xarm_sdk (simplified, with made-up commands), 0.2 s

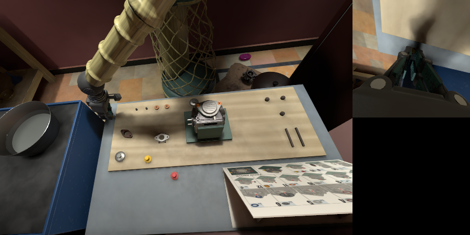R 233 -827 25, -17 -16 -97, 68 -74 0, 10. Camera 785 -843 670, -39 29 -87, 74 67 -10
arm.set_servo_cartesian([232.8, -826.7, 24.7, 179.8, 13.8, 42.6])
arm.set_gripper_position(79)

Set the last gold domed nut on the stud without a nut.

arm.set_servo_cartesian([238.4, -823.1, 45.6, 177.0, 15.3, 40.2])
arm.set_gripper_position(58)
